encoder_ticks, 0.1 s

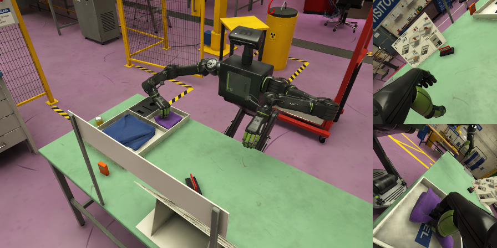R joints 44 67 -36 94 113 -87 -71, 412 -321 37, 0 7 -100, -1 100 7, 6, tips 14 28 124, 21 48 125, 2 48 126, -13 48 122, -28 48 109. L joints 108 72 -89 125 76 -79 53, 437 278 171, 0 0 -100, -100 1 0, 63, tips 15 -8 125, 21 -86 126, 4 -86 126, -12 -86 121, -27 -88 109. Torso joints 306. Base. Camera 1382 671 1055, -60 -51 -62, -64 77 -2
2547,2807,1635,3113,3332,1054,1242,6,14,28,124,21,48,125,2,48,126,-13,48,122,-28,48,109,3280,2870,1038,3470,2911,1145,2655,63,15,-8,125,21,-86,126,4,-86,126,-12,-86,121,-27,-88,109,306,0,0,2048

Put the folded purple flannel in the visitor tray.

2555,2791,1630,3117,3326,1045,1243,0,19,68,106,18,27,114,6,37,119,-13,47,122,-28,48,109,3280,2870,1038,3469,2911,1145,2655,63,15,-7,124,21,-85,125,4,-86,125,-12,-86,121,-28,-87,110,306,0,0,2048
